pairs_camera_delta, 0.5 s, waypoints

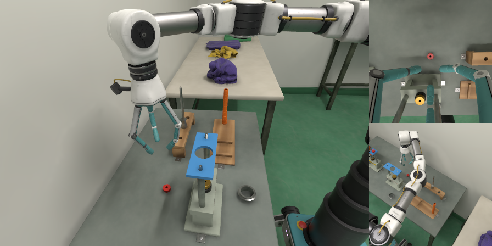R -71 61 541, 8 81 57, 68 -47 57, 43, tips 0 -28 199, 25 14 199, -24 14 200. Base. Camera 560, -7 -82 -57

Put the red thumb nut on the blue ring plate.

position x=+10 y=+127 z=+89 rotation rx=-2.9 ry=-26.9 rz=-18.7 grip=+1 thumb thumb_x=+0 thumb_y=+0 thumb_z=+1 index index_x=+0 index_y=+0 index_z=+1 middle middle_x=+0 middle_y=+0 middle_z=+0
